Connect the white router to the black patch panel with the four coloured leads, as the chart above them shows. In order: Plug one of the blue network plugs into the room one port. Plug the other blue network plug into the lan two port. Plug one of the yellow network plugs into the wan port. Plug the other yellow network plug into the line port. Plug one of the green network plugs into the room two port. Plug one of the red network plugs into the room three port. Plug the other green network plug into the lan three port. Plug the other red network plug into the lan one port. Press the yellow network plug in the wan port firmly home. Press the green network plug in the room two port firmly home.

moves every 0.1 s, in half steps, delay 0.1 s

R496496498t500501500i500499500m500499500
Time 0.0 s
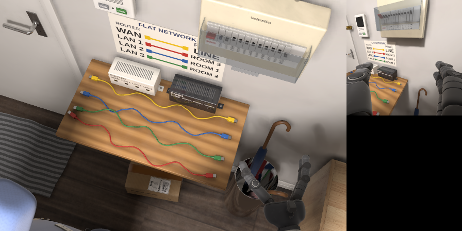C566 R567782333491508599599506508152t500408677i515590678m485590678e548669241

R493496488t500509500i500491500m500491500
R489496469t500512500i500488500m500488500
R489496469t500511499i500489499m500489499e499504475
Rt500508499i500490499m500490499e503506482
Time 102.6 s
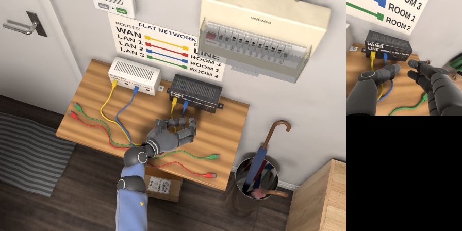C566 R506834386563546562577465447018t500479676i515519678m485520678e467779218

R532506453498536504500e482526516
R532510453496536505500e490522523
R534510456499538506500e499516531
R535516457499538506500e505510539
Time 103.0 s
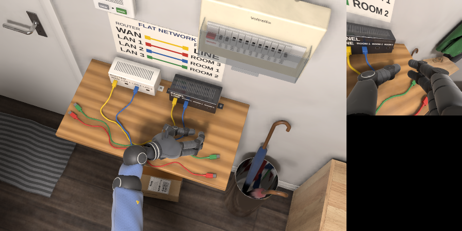C566 R514836375575550543563467429018t500479676i515519678m485520678e463784220

R533522461498536504500
R534526466496536505500
R532532473496536505500
R525534483498532504500
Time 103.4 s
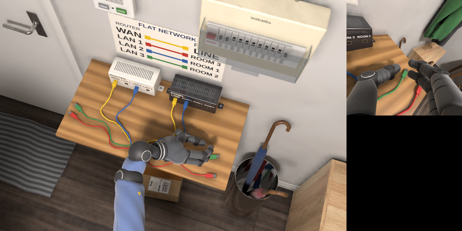C566 R523843366582554520541469414018t500479676i515519678m485520678e466785232

R518530494498526504500
R508524501497518502500
R502514503498510501500
R500506503
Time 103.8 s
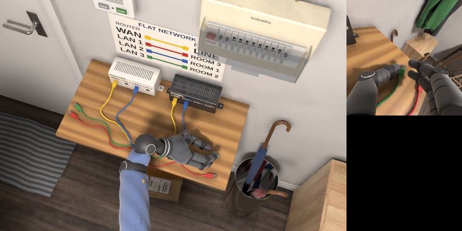C566 R526849365583556508530469410018t500479676i515519678m485520678e469784242

R497502500
Re492510499
hold
R497496500
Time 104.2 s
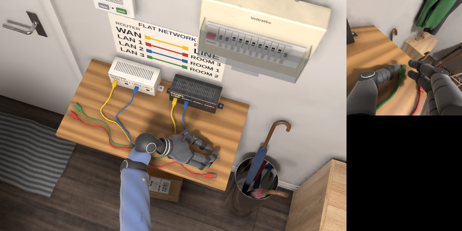C566 R526850365583556507529469410018t500479676i515519678m485520678e469784242

hold
R497498500500500497500
R499508498497502492500
R503520498495504486500
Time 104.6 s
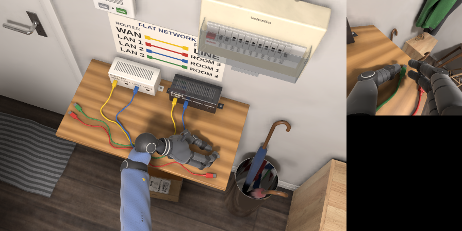C566 R526850365583555507529468410018t500479676i515519678m485520678e470783243

R506520498496502488500
R502516499
R495510496
R495504496
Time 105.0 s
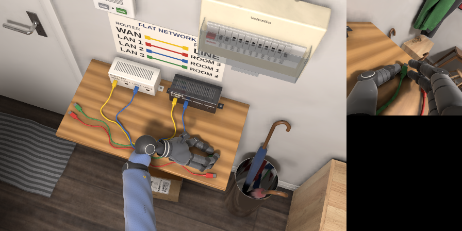C566 R528855365587549505525464410017t500480676i515519678m485520678e475778251

hold
Rt500499501
Rt500498501
hold
Rt500497501
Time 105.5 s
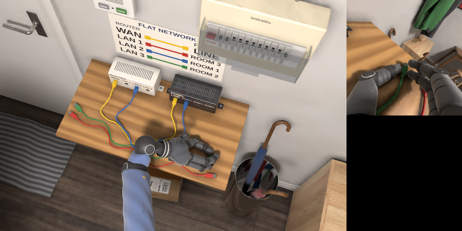C566 R528856365587549505525465410016t500481676i515519678m485520678e474779251

R495500496500500500500t500496502
R495502496502500499500t500502501i500496500m500495500
R495502496502500499500t500503501i500495500
Rt500504500i500495500m500494500
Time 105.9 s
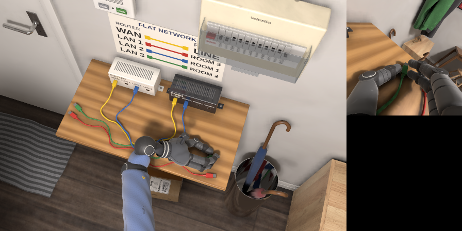C566 R527856365587549506525466410013t500482676i515517678m485518678e474779251

Rt500505500i500495500m500494500
Rt500501500i500495500m500499500
Rt500499500i500495500
Ri500495500
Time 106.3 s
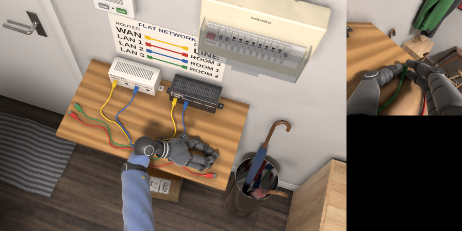C566 R527856365587549506525465410007t500484677i515511678m485516679e474779251

Rt500505499i500498499m500495499
Rt500510496i500496497m500491497
R496500498t500514494i500493496m500488496
R496498498t500513494m500487495
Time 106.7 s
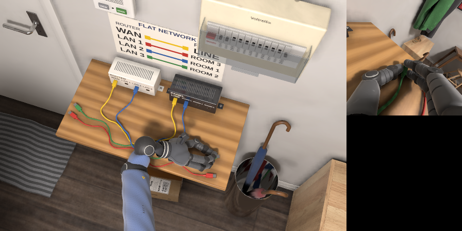C566 R527856365587549505525465410002t500487676i515507676m485516679e474779251

R496488498t500511495
R496474498500498500500t500510496
R496460495502488499500t500508497i500500499
R494456492502478499500t500504499i500503501m500490497e463534407
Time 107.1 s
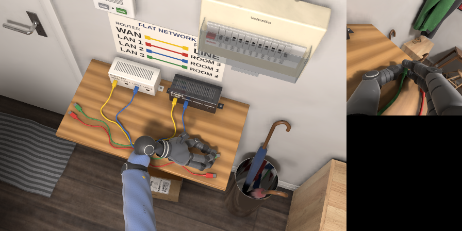C566 R528853365587549507527465410000t500488675i515503675m485516679e476777251

R495466486500482500500e457540419
Rt500506498i500502501
Rt500504498i500502501m500492497
hold
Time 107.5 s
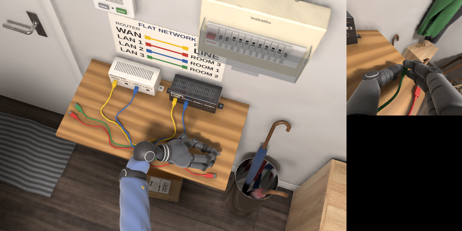C566 R527847364586549516536465413001t500487676i515505675m485516679e472780238

hold
hold
hold
R493494498
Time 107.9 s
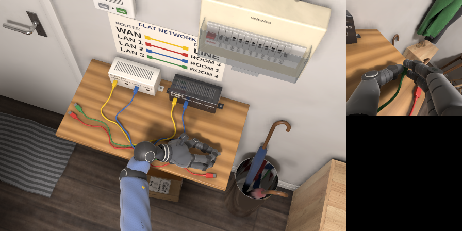C566 R527848364586549516536465413002t500487676i515506676m485516679e472780238

hold
hold
hold
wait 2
R496480498500490500500
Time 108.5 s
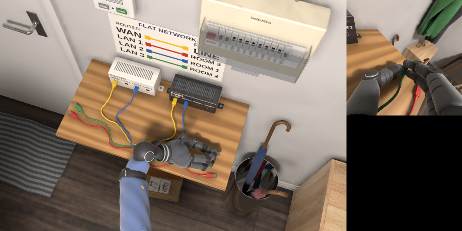C566 R527848364586549516536465413002t500487676i515506676m485516679e472780238

R493464498497480500500
R488452497497470500500t500505498m500491497e471508411
R481446502497464500500t500506498i500499500m500490497e465506403
R472448504496462501500t500508497i500498499m500489496e462506408
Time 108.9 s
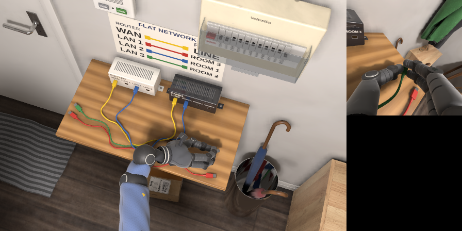C566 R526842364583549526547464420002t500487676i515506676m485516679e469779227

R466454511494462499500t500509496i500497498m500488495e466502423
R462466522497460500500t500510496i500496499m500487495e475500441
R459478532497460500500t500511495i500496499m500486494e486494455
R460490536496460501500e498488474
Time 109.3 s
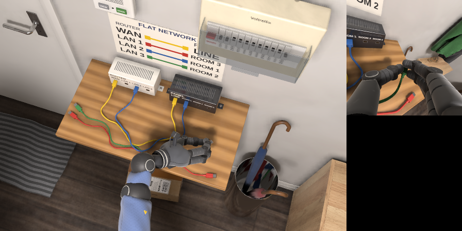C566 R519833368573551546567461437000t500487676i515504675m485516679e464778211

R465500540496460501500m500485494e511478489
R470510543496460501500t500511496e521474501
R478516547496460501500e528470514
R486522547494460502500e534466521
